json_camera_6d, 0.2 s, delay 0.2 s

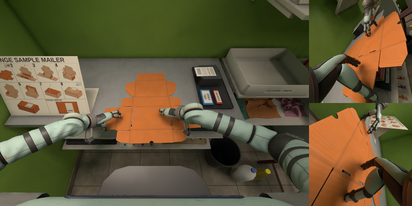R 81 68 725, 13 24 96, -93 -30 20, 81, tips 15 -8 102, 17 89 104, 3 90 105. L -210 100 699, 15 44 88, -69 69 -23, 81, tips 14 12 103, 18 -89 104, 3 -90 105. Base. Head 0 54. Camera 1525, 0 -57 -82
{"right": {"position": [0.081, 0.068, 0.725], "rotation": [-0.333, 0.924, -0.187, -0.935, -0.296, 0.197], "gripper": 0.081, "thumb": [0.015, -0.008, 0.102], "index": [0.017, 0.089, 0.104], "middle": [0.003, 0.090, 0.105]}, "left": {"position": [-0.210, 0.100, 0.699], "rotation": [0.711, 0.574, -0.405, -0.687, 0.689, -0.230], "gripper": 0.081, "thumb": [0.014, 0.012, 0.103], "index": [0.018, -0.089, 0.104], "middle": [0.003, -0.090, 0.105]}, "base": [0.000, 0.000, 0.000], "head": [0.000, 0.951]}

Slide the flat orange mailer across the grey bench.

{"right": {"position": [0.089, 0.054, 0.706], "rotation": [-0.410, 0.874, -0.262, -0.910, -0.372, 0.183], "gripper": 0.067, "thumb": [0.013, 0.003, 0.105], "index": [0.018, 0.079, 0.104], "middle": [0.003, 0.081, 0.105]}, "left": {"position": [-0.188, 0.095, 0.680], "rotation": [0.685, 0.620, -0.383, -0.721, 0.653, -0.232], "gripper": 0.081, "thumb": [0.011, 0.010, 0.103], "index": [0.018, -0.089, 0.105], "middle": [0.003, -0.090, 0.105]}, "base": [0.000, 0.000, 0.000], "head": [0.000, 0.951]}
